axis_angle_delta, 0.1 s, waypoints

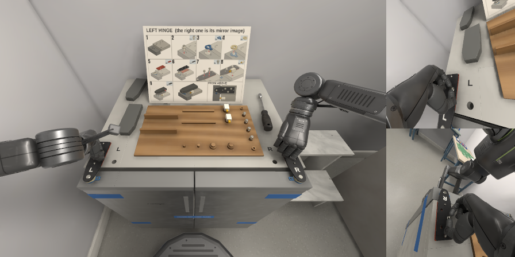R 411 -315 7, -4 2 -100, -92 39 5, 2, tips 18 33 107, 19 55 108, 7 43 74, -10 40 66, -22 40 59. L 412 313 7, 4 1 -100, -86 -51 -4, 0, tips 17 -35 107, 18 -57 108, 7 -43 74, -10 -40 66, -21 -39 60. Base. Head 0 43. Camera 129 0 465, 65 0 -76, 0 -100 0

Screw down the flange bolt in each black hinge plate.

right position: 0.0 0.1 -0.1; rotation: -0.02 0.01 1.00 18.1; gripper: 0.1; thumb: 0.0 -0.1 0.0; index: 0.1 -0.4 -0.1; middle: -0.1 0.1 0.0; ring: 0.0 0.0 -0.1; little: 0.0 0.0 0.0
left position: -0.1 0.1 -0.1; rotation: 0.02 0.01 1.00 18.7; gripper: 0.1; thumb: 0.1 -0.1 -0.2; index: 0.1 0.4 -0.3; middle: 0.0 0.0 -0.1; ring: 0.0 0.0 0.0; little: 0.0 0.0 -0.1
base: 0.0 0.0 0.0
